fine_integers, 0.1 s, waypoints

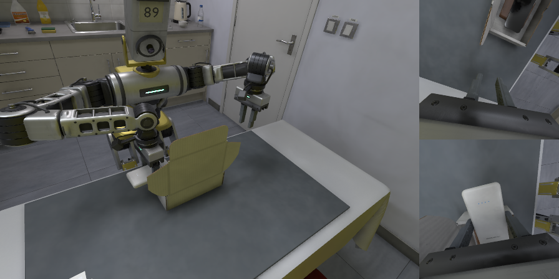R 361 -128 873, 0 -1 -100, -100 -7 0, 68. L 403 224 991, 0 -1 -100, -99 -17 1, 30. Base. Camera 890 -298 1412, -64 48 -59, 55 83 8
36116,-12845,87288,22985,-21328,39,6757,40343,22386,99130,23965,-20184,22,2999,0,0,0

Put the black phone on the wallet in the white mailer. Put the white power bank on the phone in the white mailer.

35989,-7155,87188,22705,-21704,0,5684,43746,22390,100730,25243,-18751,112,2999,-22,-1,1
